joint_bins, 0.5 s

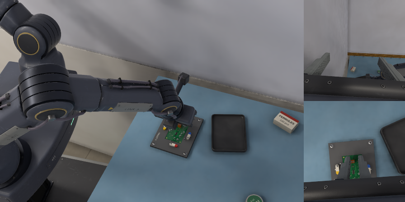R joints -25 60 4 81 -7 35 -49, 510 120 37, 7 36 -93, 99 -15 2, 17. L joints 4 -51 -1 135 40 16 117, 330 266 448, 99 -13 -7, -13 -99 -4, 110. Torso joints 505. Camera 702 -528 980, -25 58 -78, 96 27 -10

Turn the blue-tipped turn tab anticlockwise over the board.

98 136 86 113 102 121 154 39 128 128 128 128 128 128 128 255 128
